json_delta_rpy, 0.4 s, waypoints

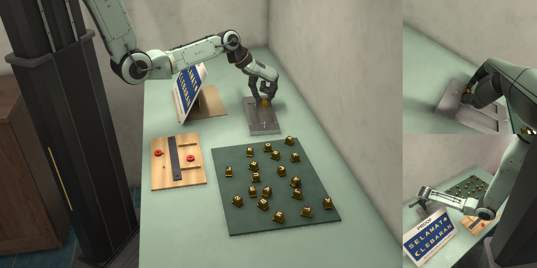R 375 440 39, 0 1 -100, 90 44 0, 8, tips 19 38 148, 21 76 149, 8 54 76, -13 51 67. Base. Camera 847 -740 757, -45 70 -56, 87 49 -8

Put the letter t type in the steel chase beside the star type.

{"arm": {"position": {"x": 10.3, "y": -17.0, "z": 35.6}, "rotation": {"roll": 0.0, "pitch": 0.0, "yaw": -1.0}, "grip": 0.11, "thumb": {"thumb_x": 1.0, "thumb_y": -3.7, "thumb_z": 0.0}, "index": {"index_x": 0.0, "index_y": 2.0, "index_z": 0.8}, "middle": {"middle_x": 0.0, "middle_y": -1.0, "middle_z": 7.0}, "ring": {"ring_x": 0.0, "ring_y": -2.0, "ring_z": 6.0}}}
